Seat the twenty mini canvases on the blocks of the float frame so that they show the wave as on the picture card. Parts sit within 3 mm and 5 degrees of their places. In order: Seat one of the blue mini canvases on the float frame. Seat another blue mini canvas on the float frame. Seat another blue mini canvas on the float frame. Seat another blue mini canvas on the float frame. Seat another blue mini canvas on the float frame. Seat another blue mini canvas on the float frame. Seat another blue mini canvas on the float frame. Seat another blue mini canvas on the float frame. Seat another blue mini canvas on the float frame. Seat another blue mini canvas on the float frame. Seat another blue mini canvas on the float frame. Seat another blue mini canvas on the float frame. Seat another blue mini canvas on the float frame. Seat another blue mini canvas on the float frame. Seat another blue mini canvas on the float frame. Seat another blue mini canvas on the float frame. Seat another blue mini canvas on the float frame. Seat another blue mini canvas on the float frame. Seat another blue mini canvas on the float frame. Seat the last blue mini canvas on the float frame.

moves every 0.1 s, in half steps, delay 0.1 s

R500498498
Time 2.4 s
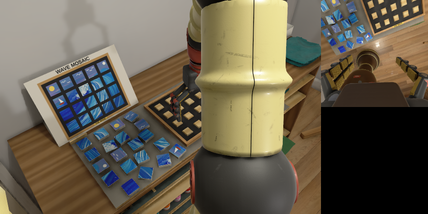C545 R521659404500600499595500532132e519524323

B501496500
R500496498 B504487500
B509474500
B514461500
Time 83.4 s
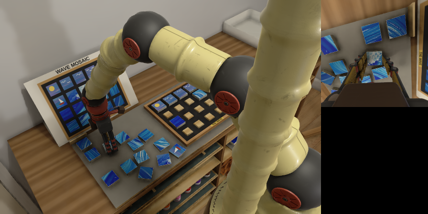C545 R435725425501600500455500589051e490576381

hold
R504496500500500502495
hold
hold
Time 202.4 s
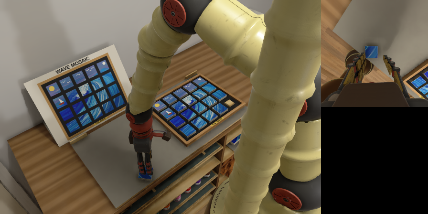C545 R476715393501600500513500599059e511550365

hold
hold
R502496498500500502500
hold
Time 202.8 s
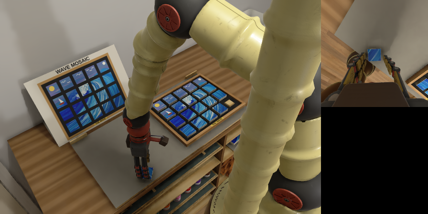C545 R475717392501600499515501599059e509552365

hold
R502498500
hold
hold
R502498500
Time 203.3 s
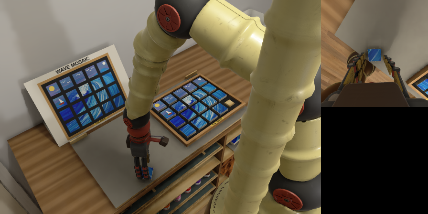C545 R474717392500600499515501599059e509552365

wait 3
R502508498
R502518498
R502528498
R502526500
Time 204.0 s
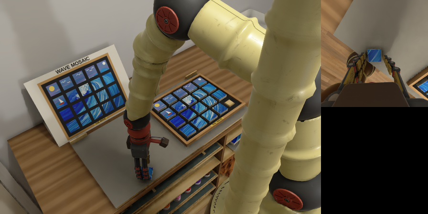C545 R475720392500600499515501599059e508554366

R502522498
R502512498
R502506498
hold
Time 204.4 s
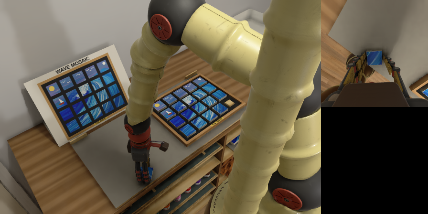C545 R474725392500600499515501599059e505558368

hold
R502496498500500500488
hold
hold
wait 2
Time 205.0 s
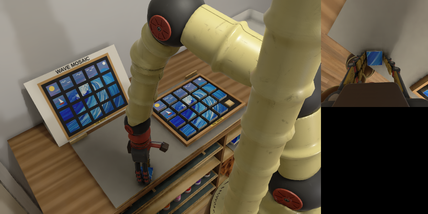C545 R474725392501600499515501599058e505558368

hold
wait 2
R502496500500500500495
R502494500
R502480498
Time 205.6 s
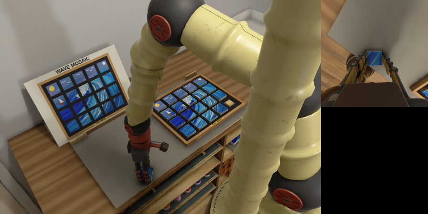C545 R474725392501600499515501599050e505558368

R504462498
R508450503
R515450511500504500500
R535454531500508500500
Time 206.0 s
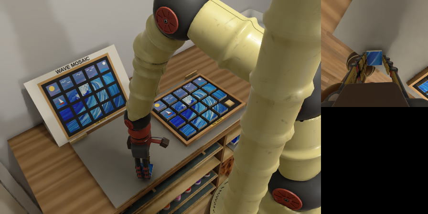C545 R475718392500600499515500599050e508554366

R555460553500512500500
R580470574500518500500
R593480585500522498500
R600490590500522498500
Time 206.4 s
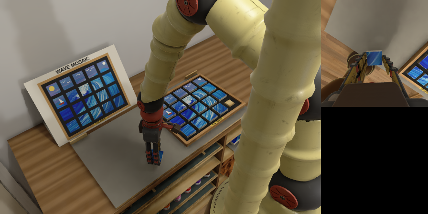C545 R490711406499600499527502596050e521548371

R598494591502522498500
R600498592502522498500
R600498592502524498500
R602498592502524498500
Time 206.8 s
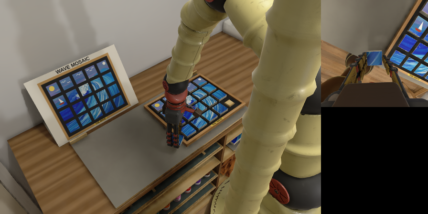C545 R507711422499600498540502592050e530548379

R602498594502524496500
R602498594502522496500
R600498594502522498500
R600496592502522498500
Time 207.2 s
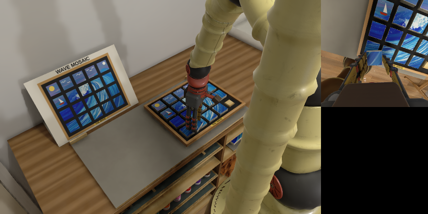C545 R527711441499600499554502584050e542551389

R600496592502524498500
R600496592502524498500
R600498594502522498500
R598502591502522498500
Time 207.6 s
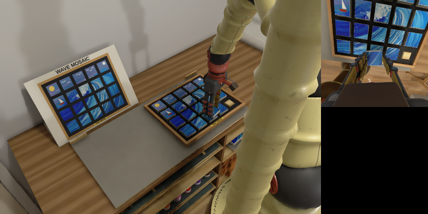C545 R547710459499600499567502574050e553555397

R596506589502522498500
R583512578502520498500
R568514563502516498500
R543514538502510496500
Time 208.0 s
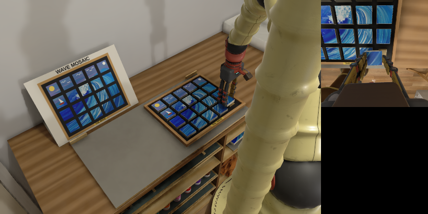C545 R565713476499600499577502564050e564563406

R520508520
R504504504500502498500
hold
hold
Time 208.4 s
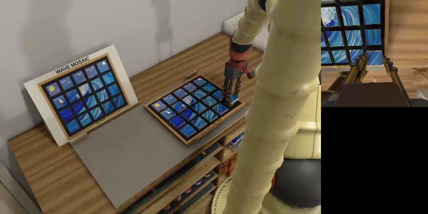C545 R569715480500600499579501561050e567567410

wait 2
Re497498512
R496496496
hold
R496494496
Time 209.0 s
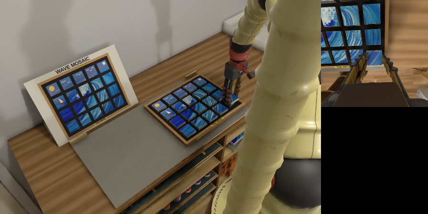C545 R569715480500600499579501561050e567567411

hold
hold
hold
R498506498
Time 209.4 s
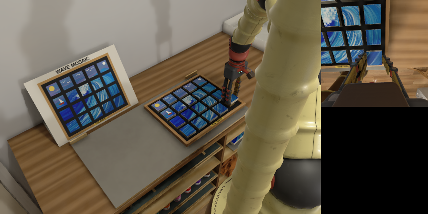C545 R569715480500600499579501561050e566566410

R498512498
R498520498
R500518500502500500500
R500518498
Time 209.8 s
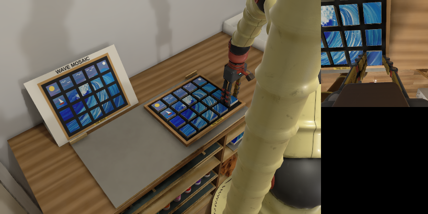C545 R569718480500600499579501561050e566568412

R500514498
R498510498
R498504498500500500510
R498502496
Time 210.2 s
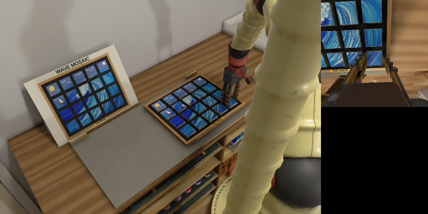C545 R569721480500600499579501561050e567571413

hold
hold
hold
R498496496500500500492
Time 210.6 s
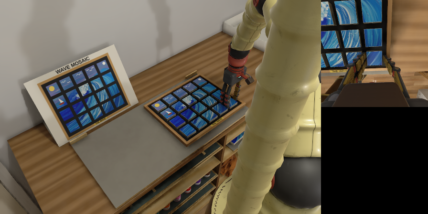C545 R569722480500600499579501561060e566571413

hold
hold
hold
hold
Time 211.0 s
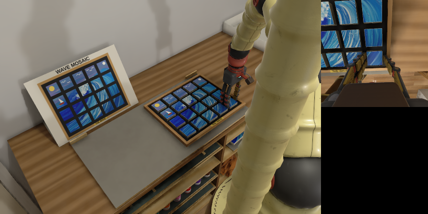C545 R569722480500600499579501561059e566571413

hold
hold
R498478498
R500452498
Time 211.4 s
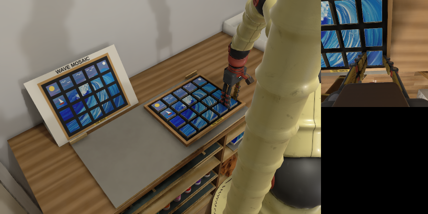C545 R569722480500600499579501561052e567571413

R506390501
R516342501500500500540
R540332506500500500540
R568364508500500500540
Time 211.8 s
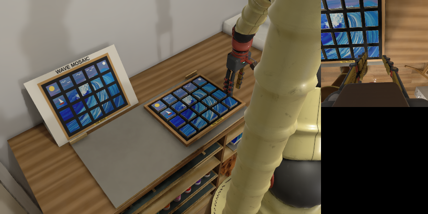C545 R571699481500600500579500561052e567559405

R595418515498500500540
R608458522498500500540
R603488520498500500540
R585494516500500498540
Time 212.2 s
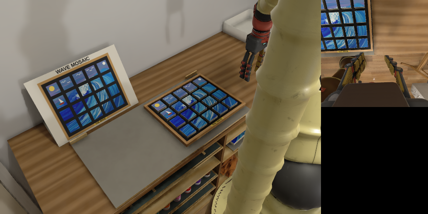C545 R592684485499600499579501561077e577553401

R554496505500500498540
R526494500500500498540
R508494499500500498538
hold
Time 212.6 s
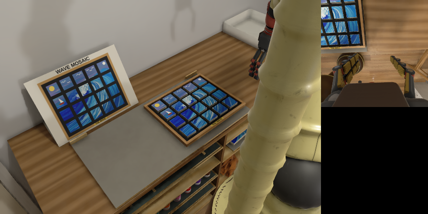C545 R600684486499600499579501561108e581554401

hold
hold
hold
hold
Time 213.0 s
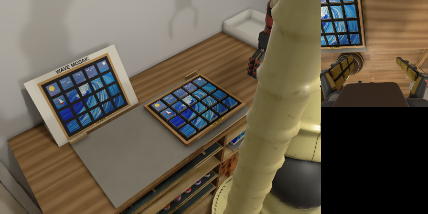C545 R600684486500600499579501561132e581554402

hold
hold
hold
hold
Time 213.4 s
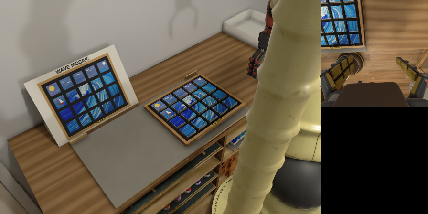C545 R600684486500600499579501561132e581554401

hold
hold
